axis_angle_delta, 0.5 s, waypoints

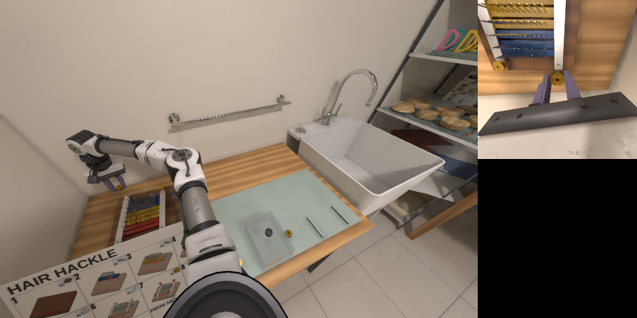R 754 398 889, -1 0 -100, -39 92 1, 26. Base. Camera 253 -15 1412, 74 -14 -66, -18 -98 0

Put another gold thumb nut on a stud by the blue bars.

position: 0.1 0.4 -1.1; rotation: 0.08 -0.15 0.99 1.3; gripper: 0.0
base: 0.0 0.0 0.0
